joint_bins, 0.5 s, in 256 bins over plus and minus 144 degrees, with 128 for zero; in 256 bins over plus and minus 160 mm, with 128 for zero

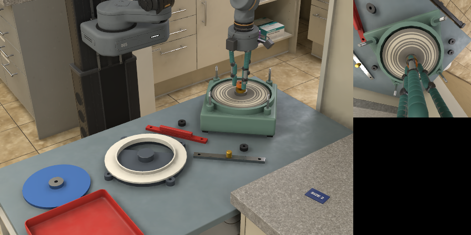R joints -47 29 34 105 -13 49 112, 517 230 137, -1 0 -100, -96 29 0, 29. Torso joints 805. Base. Camera 1741 -803 993, -72 45 -53, 55 84 -3

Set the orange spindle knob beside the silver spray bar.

136 117 127 130 128 127 74 47 128 128 128 128
